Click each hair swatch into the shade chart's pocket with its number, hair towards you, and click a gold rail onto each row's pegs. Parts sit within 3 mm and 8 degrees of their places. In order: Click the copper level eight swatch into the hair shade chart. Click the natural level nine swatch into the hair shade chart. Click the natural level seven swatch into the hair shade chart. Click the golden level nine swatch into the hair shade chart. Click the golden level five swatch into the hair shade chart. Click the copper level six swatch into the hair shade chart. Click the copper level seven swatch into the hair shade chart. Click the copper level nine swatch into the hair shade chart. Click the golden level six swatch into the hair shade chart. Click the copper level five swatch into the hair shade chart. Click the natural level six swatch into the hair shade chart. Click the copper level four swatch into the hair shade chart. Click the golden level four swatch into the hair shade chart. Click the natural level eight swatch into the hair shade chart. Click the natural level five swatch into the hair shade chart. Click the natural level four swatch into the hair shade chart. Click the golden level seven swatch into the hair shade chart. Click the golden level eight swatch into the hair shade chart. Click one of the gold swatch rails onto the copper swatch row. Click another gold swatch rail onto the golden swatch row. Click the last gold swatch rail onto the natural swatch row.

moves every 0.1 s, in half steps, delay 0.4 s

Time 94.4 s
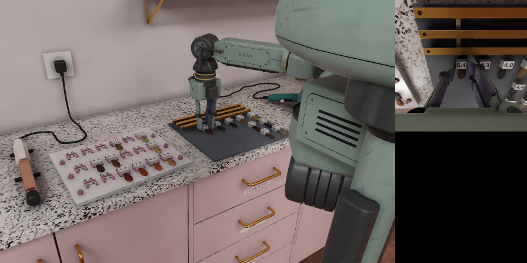C527 R507612487500600501585499552022e584556440

R500484500
R497466497
R483456482
R467458462
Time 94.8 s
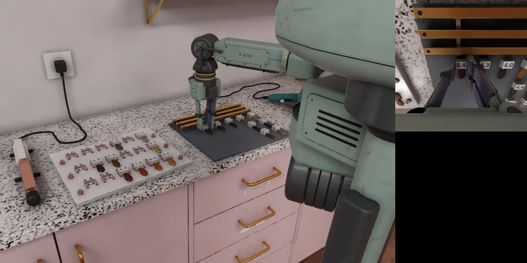C527 R507612487500600501585499552021e584556440

R449470442498498500500
R436484427
R430496417500498500500
R428498417
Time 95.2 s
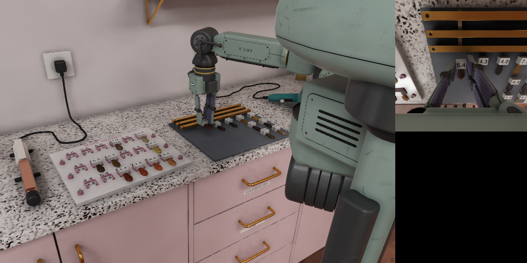C527 R506606485500600501585500552021e583553439

R430500417
R430500417498498502500
R430500419
R428498419
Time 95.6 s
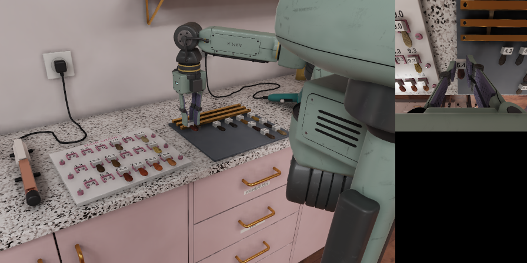C527 R494602471501600501585499553021e578549440

R428500417500498500500e435494506
R430500417e431498505
R430500417500498500500
R428500417
